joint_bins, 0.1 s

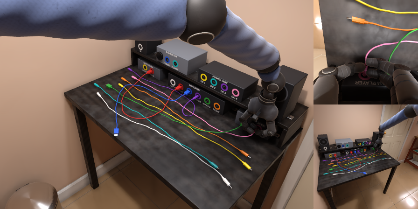R joints 52 87 -100 46 -43 30 25, 342 -1157 35, 11 -3 -99, 78 63 7, 1, tips 0 -13 160, 15 9 160, -15 12 161. Torso joints 828. Base. Camera -411 -650 775, 80 -10 -60, -12 -99 1

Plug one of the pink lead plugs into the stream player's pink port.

129 126 127 125 128 130 127 0 128 128 128 128 128 128 128 128 128 128 128 128 128
